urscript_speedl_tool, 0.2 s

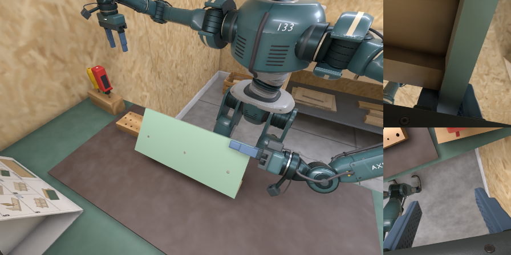R -313 289 797, -1 100 -1, -81 -1 59, 70. L 112 390 333, -87 0 49, -38 -63 -68, 18. Base. Camera 1429, -1 70 72, 100 2 0

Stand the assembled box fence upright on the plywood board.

speedl(in_tool([-0.029, -0.012, -0.006, 0.00, 0.00, 0.00]), a=5) # right
rq_move(93) # right
speedl(in_tool([0.094, 0.103, -0.004, 0.00, 0.00, -0.82]), a=5) # left
rq_move(255) # left
set_base([0.000, 0.000, 0.00])
